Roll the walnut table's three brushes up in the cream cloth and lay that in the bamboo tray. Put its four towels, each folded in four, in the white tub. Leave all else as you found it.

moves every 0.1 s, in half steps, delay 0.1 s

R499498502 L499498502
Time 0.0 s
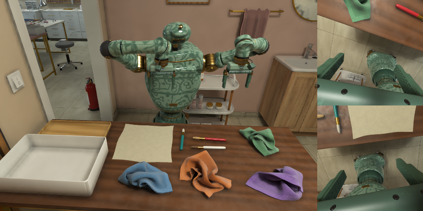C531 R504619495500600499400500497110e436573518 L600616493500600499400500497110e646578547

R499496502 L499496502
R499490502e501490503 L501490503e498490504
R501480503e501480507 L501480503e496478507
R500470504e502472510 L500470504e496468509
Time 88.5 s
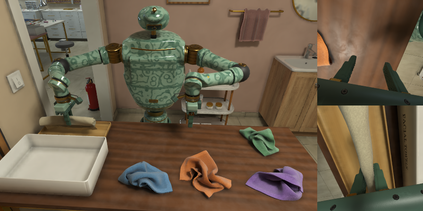C531 R389651459500600500494500400016e363600526 L538648458500600500507500600060e602596493

R500530509512500499500
R501528521516500499500
R502526528521500497500
R502524532526500497500
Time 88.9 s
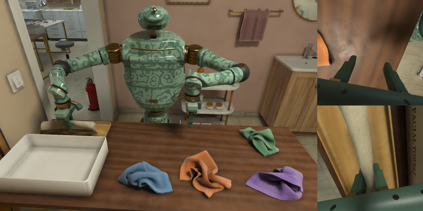C531 R389657461501600510494510401016e365602524 L538648458500600500507500600060e602596493

R503522535528500498500
R503520535530500499500
R504518533532500498500
R503516530532500498500
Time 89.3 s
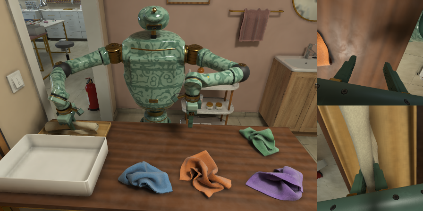C531 R390662468502595531494531405016e367603520 L538648458500600500507500600060e602596493

R502514523530500497500
R502508514519500498500
hold
hold
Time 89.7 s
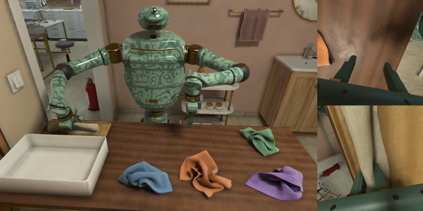C531 R390665472503588547495547412016e370604516 L538648458500600500507500600060e602596493

hold
hold
R499500502514500498500
R501500503526500497510
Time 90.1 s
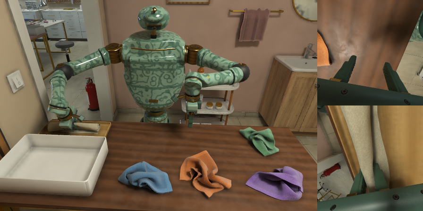C531 R390665472503588548495548412016e371604514 L538648458500600500507500600060e602596493

R502498501518500500500
R500496500506500501506
R499494497
R500494496500498500506
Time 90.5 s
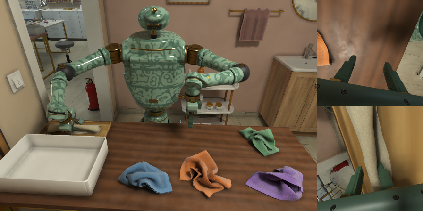C531 R390664472504582557495557418032e374603510 L538648458500600500507500600060e602596493

R501492494
R499492493500500500508
R498486490497502501500
R498480486493500501508
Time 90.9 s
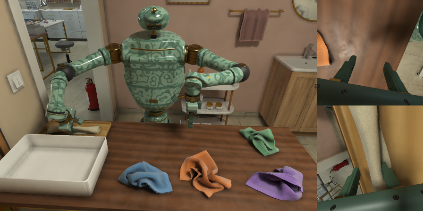C531 R390662471503582557495557418046e375602509 L538648458500600500507500600060e602596493

R499478484493500501500
R498476486491500500508
R500474487484500501500
R499470488477500502508
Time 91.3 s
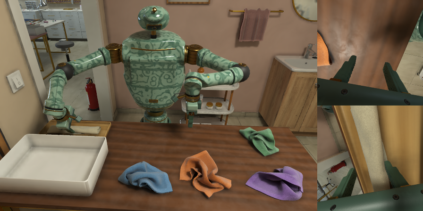C531 R390658467503586552495552415062e374599510 L538648458500600500507500600060e602596493

R498468490472500502500
R495466491472500502503
R487458494472500502500
R477448497470500503504
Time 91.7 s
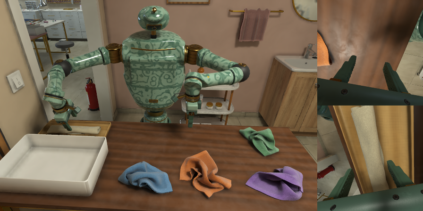C531 R389651465502594534495534406073e368597517 L538648458500600500507500600060e602596493

R470440501468500502500
R470440503468500502503
R470442503470500503500
R472446502472500502500
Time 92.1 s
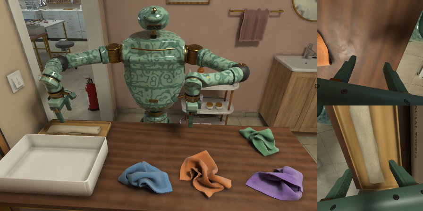C531 R383639465500599510494510401080e361593529 L538648458500600500507500600060e602596493

R484464501484500501500
hold
R500498500500500500500
hold
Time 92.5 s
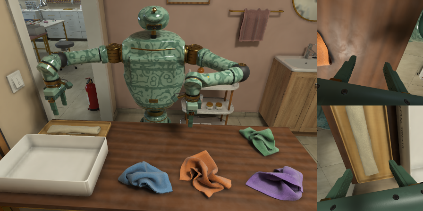C531 R380633465500600500494500400080e360592533 L538648458500600500507500600060e602596493

R504498502500502500500 L500496500500498500500
R528494498500514500500 L497486492500486500500
R554490491500528500500 L493476483500474500500
R566490488500534500500 L491470478500468500500
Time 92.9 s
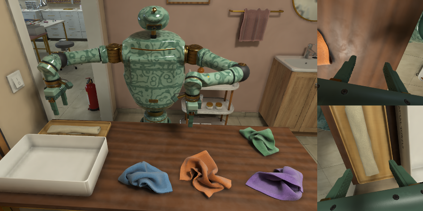C531 R384632464500600500487500401080e361592530 L538646457500600500500500600060e601594492

R568488489500536500500 L491468478500468500500
R567488491500534500500 L491466478500468500500
R567486491500534500500 L491470478500468500500
R565488490501536498500 L488478474498468504500
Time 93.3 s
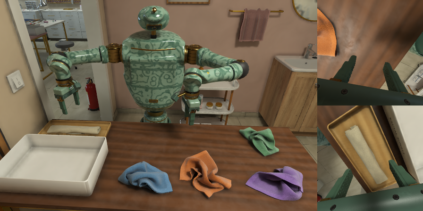C531 R398629462499600500462500407080e364589523 L536639452500600500476500597060e597588489

R566490488501536498497 L484488470495470506500
R569496478497534496500 L483492467492470507500
R569500465493534496500 L483492467492472507500
R570504459489534495497 L483492467493472510500e487508491
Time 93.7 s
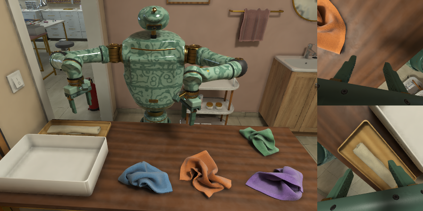C531 R413628458501600499439500421077e370586514 L532637445496600496455502589060e595587487

R570506457489534495500 L483492467493470510500
R570506459490534493497 L483494467494470508500
R570506459490534493500 L483492467494470508500
R568506458491534496500 L483492467492470507500
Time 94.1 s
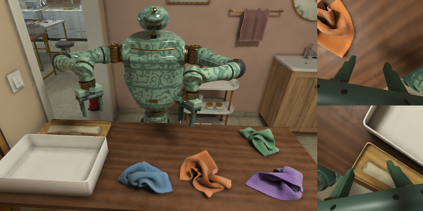C531 R428629449504600491421497439071e378586505 L529635438491599490436502577060e592588486

R570506459491534496497 L483492467492470507500
R570504459489534495500 L484492465494470508500
R568504458489534495497 L484492465493472510500
R568504458489534495500 L485492468491472509500
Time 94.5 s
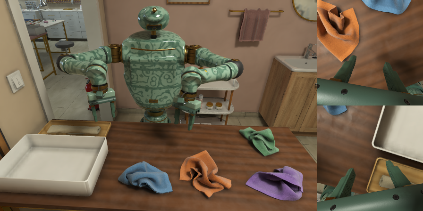C531 R443631440504599484408497461065e389585496 L525634430489598483421501561060e588587484

R568506458489534495497 L486492471492472507500
R568506458489534495500 L491494482496482504500
R562504461490532493500 L496496494
R540502477493520496500
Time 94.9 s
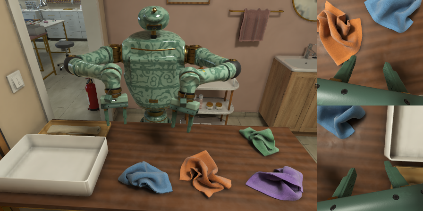C531 R458632431502597477401499486062e402584489 L523633425488597478412500547060e586587483

hold
hold
R497498501500500500497
hold
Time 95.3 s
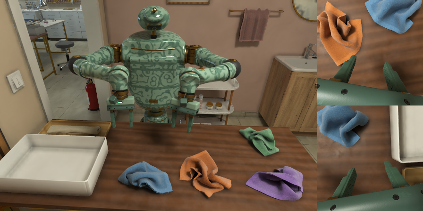C531 R461633430502597474400500492062e403584489 L523632425487597477412500548060e586587483

L502500501
hold
hold
hold
B503500500
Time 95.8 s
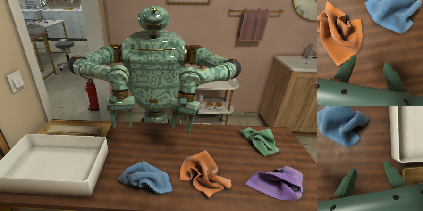C531 R461633430502597475400499492059e403584489 L523633425487597477412500548060e586587483

B506500500
B509500500
B511500500
B513500500
